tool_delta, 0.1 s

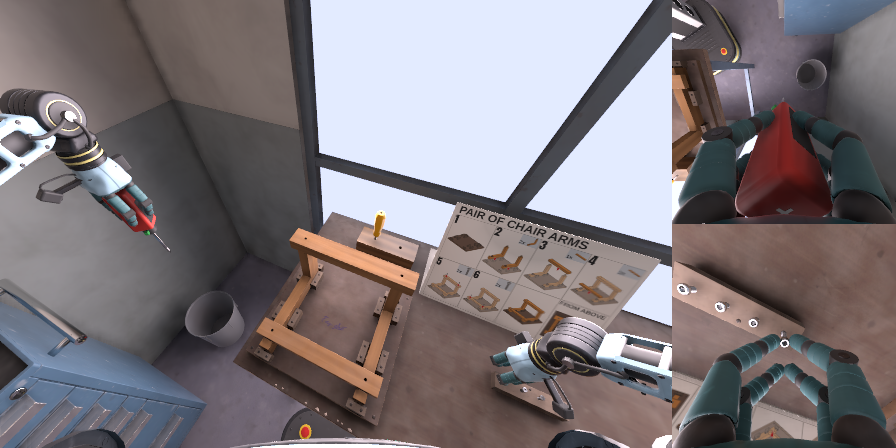R 403 655 111, 0 100 0, -100 0 -5, 8, tips 19 -11 131, 19 13 131, -19 7 131, -19 -7 131. L -450 389 372, -1 100 -1, -89 0 46, 17, tips 19 16 130, 19 -17 130, -19 -18 130, -19 18 130. Base. Head 0 49. Camera 706, 0 75 66, 100 0 0

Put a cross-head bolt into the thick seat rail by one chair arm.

R498502484500500500496t500501500i500498499m500499500r500501500 L500500499500500500485t498473487i503543467m503544467r503456465 B500500500 E501500
